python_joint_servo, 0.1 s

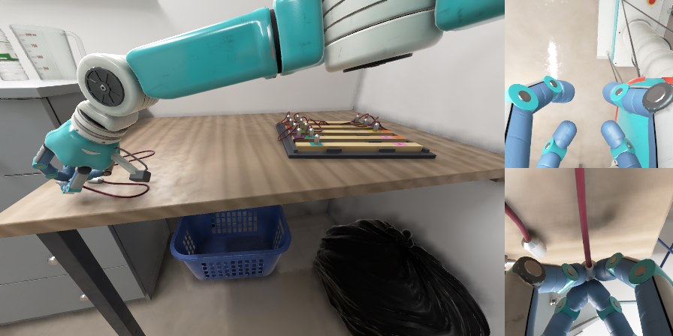R joints 85 4 -83 60 83 -31 -41, 502 220 39, 22 69 -69, -49 69 54, 1, tips 0 -11 119, 13 0 121, 0 4 116, -5 0 116. L joints 150 92 -111 134 -39 93 18, 232 280 309, -17 0 -99, 70 -71 -12, 34, tips 0 24 123, 24 0 123, 0 -24 123, -24 0 123. Torso joints 366. Base. Head -14 29. Camera 166 -22 203, 85 -22 -48, -25 -97 0
right.servo_j([1.491, 0.065, -1.450, 1.045, 1.447, -0.540, -0.711])
right.gripper.move(0.001)
right.move_thumb(0.000, -0.011, 0.119)
right.move_index(0.013, 0.000, 0.121)
right.move_middle(0.000, 0.004, 0.116)
right.move_ring(-0.005, 0.000, 0.116)
left.servo_j([2.623, 1.608, -1.945, 2.340, -0.683, 1.632, 0.314])
left.gripper.move(0.034)
left.move_thumb(0.000, 0.024, 0.123)
left.move_index(0.024, 0.000, 0.123)
left.move_middle(0.000, -0.024, 0.123)
left.move_ring(-0.024, 0.000, 0.123)
torso.move(0.366)
base.move(0.000, 0.000, 0.000)
head.move(-0.251, 0.498)

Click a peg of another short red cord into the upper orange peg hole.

right.servo_j([1.510, 0.130, -1.385, 1.168, 1.305, -0.551, -0.385])
right.gripper.move(0.000)
right.move_thumb(0.000, 0.016, 0.095)
right.move_index(-0.028, 0.000, 0.076)
right.move_middle(0.000, -0.026, 0.082)
right.move_ring(0.025, 0.000, 0.082)
left.gripper.move(0.035)
left.move_index(0.024, 0.000, 0.124)
left.move_middle(0.000, -0.023, 0.123)
left.move_ring(-0.024, 0.000, 0.124)
